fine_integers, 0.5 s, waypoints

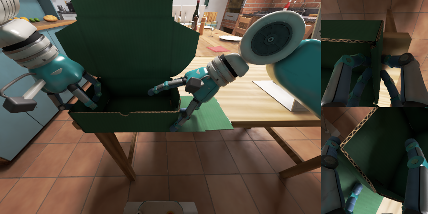R 390 -33 808, 13 64 -75, 99 -3 14, 126, tips 0 -77 121, 72 0 124, 0 91 112, -43 0 120. L 383 191 822, 20 -16 -97, -68 69 -26, 21, tips 0 21 121, 16 0 119, 0 -13 118, -22 0 121. Base. Head 0 43. Camera 159 1 1012, 73 0 -68, 0 -100 0
38971,-3277,80836,-18452,-18784,-8269,12610,0,-7678,12086,7210,0,12355,0,9137,11171,-4256,0,12032,38263,19137,82229,-11410,27689,-3415,2060,0,2113,12056,1569,0,11933,0,-1287,11835,-2213,0,12094,0,0,0,14,7500

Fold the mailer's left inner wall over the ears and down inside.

38970,-3055,80497,-18444,-18720,-8279,12610,0,-7253,12278,7172,0,12376,100,8496,11610,-5023,0,12026,38182,19006,80458,-10578,25386,-2900,3498,0,2528,12230,2495,0,12272,-100,-2292,12242,-2423,0,12230,15,3,-4,-1,7493
